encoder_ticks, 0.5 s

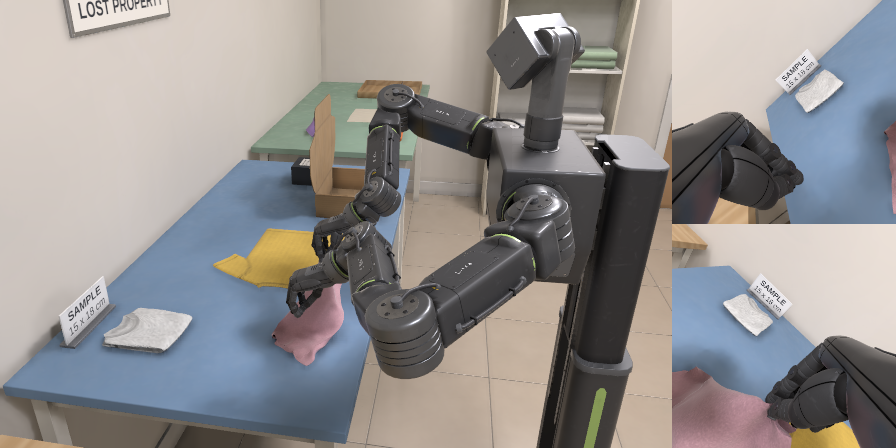R joints 105 29 -121 126 37 -76 113, 486 -64 183, 19 0 -98, 98 -1 19, 0, tips 12 35 105, 19 42 105, 3 42 106, -11 38 102, -23 40 92. L joints 74 53 -88 132 28 -80 83, 486 148 184, 19 0 -98, -98 1 -19, 0, tips 11 -40 102, 19 -39 104, 2 -41 105, -10 -42 102, -24 -44 92. Torso joints 753. Base. Camera 247 1091 821, 16 -89 -42, -98 -17 -1
3239,2381,673,3485,2465,1184,3338,0,12,35,105,19,42,105,3,42,106,-11,38,102,-23,40,92,2887,2656,1046,3546,2362,1140,2995,0,11,-40,102,19,-39,104,2,-41,105,-10,-42,102,-24,-44,92,753,0,0,2048

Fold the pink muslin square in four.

3308,2367,640,3543,2488,1170,3391,0,18,72,82,15,20,94,4,30,99,-11,38,102,-23,40,92,2995,2665,955,3599,2385,1125,3056,0,10,-40,102,20,-42,105,2,-42,106,-10,-42,102,-23,-44,92,754,0,0,2048
